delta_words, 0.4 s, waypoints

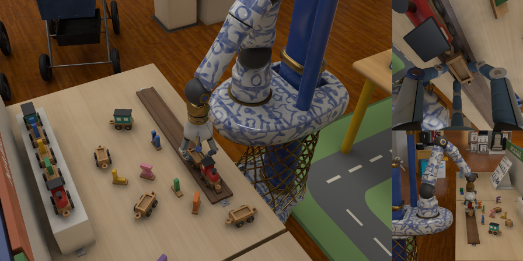R 8 930 859, 1 100 2, -86 0 51, 40, tips 0 -28 146, 27 15 146, -23 12 146. Base. Camera 1796, 0 70 72, 100 0 0

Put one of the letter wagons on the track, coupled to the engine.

R right 0 open 6t500497500i502501500m497502500 B500500500
